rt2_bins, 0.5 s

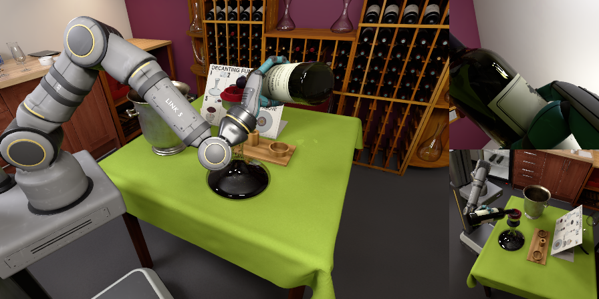R 508 -331 430, 97 -25 0, 7 25 97, 68, tips 13 -1 104, 19 85 106, 3 74 106. Base. Camera 71 -647 611, 53 64 -55, 75 -66 -4

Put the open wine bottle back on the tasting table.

0 128 128 128 128 128 128 87 128 128 128 128 128 128 128 128 128 128 128 128
